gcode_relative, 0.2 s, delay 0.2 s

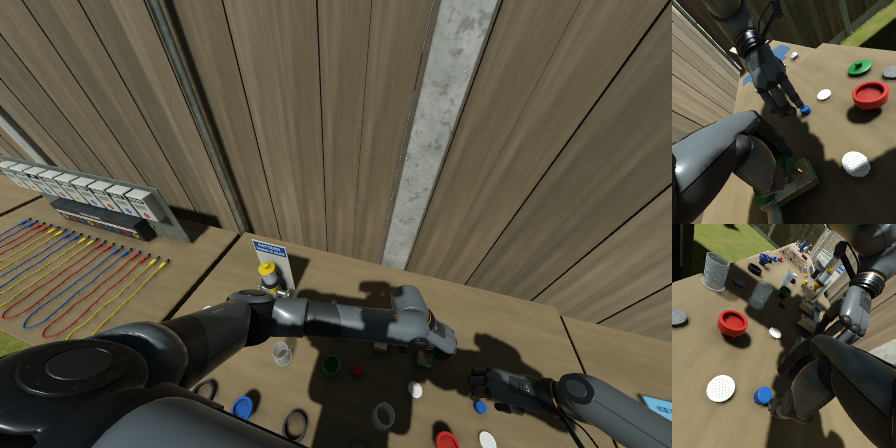R 344 -311 64, 0 0 -100, 20 98 0, 37, tips 17 20 124, 26 73 125, 6 74 124, -15 74 121. L 409 -174 83, 0 -2 -100, -2 100 -2, 15, tips 14 -30 122, 25 -59 124, 6 -66 126, -13 -55 121. Base. Camera 130 23 775, 70 21 -68, 29 -96 0

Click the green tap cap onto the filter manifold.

T1 G91 G1 X-0.5 Y-0.6 Z-0.2 A0.0 B0.0 C0.0 S37.0
T2 G91 G1 X-0.6 Y-0.3 Z0.5 A0.0 B0.0 C0.0 S0.6
